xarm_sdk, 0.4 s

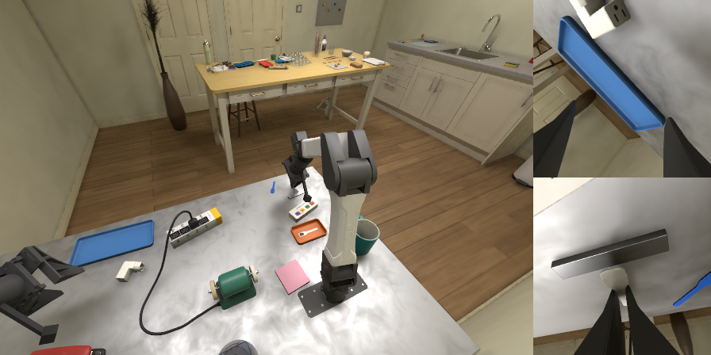R 461 -385 23, 46 1 -89, 2 100 1, 8. L 306 334 105, 65 -30 -69, -19 82 -54, 75. Camera -83 -33 652, 68 -29 -67, -39 -92 0
right.set_servo_cartesian([460.6, -385.0, 22.9, 179.1, 27.1, 178.7])
right.set_gripper_position(89)
left.set_servo_cartesian([306.2, 333.7, 105.0, -142.2, 28.4, -146.4])
left.set_gripper_position(850)

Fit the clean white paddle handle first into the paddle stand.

right.set_servo_cartesian([459.4, -401.0, 29.5, 178.9, 23.4, 151.1])
right.set_gripper_position(0)
